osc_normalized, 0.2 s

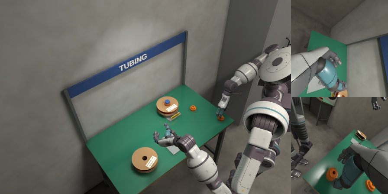R 332 -220 88, 1 -1 -100, 20 98 -1, 70, tips 22 11 153, 34 102 155, 9 102 154. L 577 434 452, 64 -74 -20, -47 -58 66, 64, tips 22 -13 153, 34 -97 154, 9 -98 154. Base. Camera 90 1299 1746, 40 -59 -70, -86 -50 -7

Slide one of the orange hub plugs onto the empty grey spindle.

[-0.011, 0.002, -0.012, 0.000, 0.000, 0.000, -0.18, 0.000, 0.000, 0.000, 0.000, 0.000, 0.000, 0.000, 0.000, 0.000, -0.055, 0.112, -0.260, -0.120, 0.135, 0.154, -0.03, 0.000, -0.016, 0.000, 0.000, 0.000, 0.002, 0.000, 0.000, 0.002, 0.000, 0.000, 0.000]
